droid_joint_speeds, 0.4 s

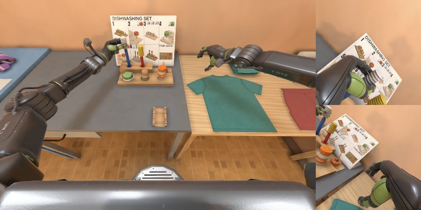R joints 99 56 -109 92 -120 19 -142, 639 -245 1001, 40 17 -90, 83 35 43, 67, tips 15 6 124, 24 88 126, 6 87 125, -10 40 66, -21 39 60. L joints 68 35 -76 53 38 12 127, 762 194 1040, 47 -88 1, -88 -47 1, 25, tips 15 -26 124, 24 -66 126, 7 -66 125, -10 -43 56, -22 -42 51. Torso joints 414. Base. Head 0 54. Camera 97 -1 1373, 58 0 -82, 0 -100 0

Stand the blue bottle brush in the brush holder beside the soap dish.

[0.00, 0.00, 0.00, 0.00, 0.00, 0.00, 0.00, 0.31, 0.000, 0.000, 0.000, 0.000, 0.000, 0.000, 0.000, 0.000, 0.000, 0.000, 0.000, 0.000, 0.000, 0.000, 0.000, -0.07, -0.04, 0.09, -0.07, -0.19, 0.04, 0.11, 0.89, 0.000, 0.000, 0.000, 0.000, 0.000, 0.000, 0.000, 0.000, 0.000, 0.000, 0.000, 0.000, 0.000, 0.000, 0.000, -0.001, 0.000, 0.000, 0.000, 0.00, 0.00]
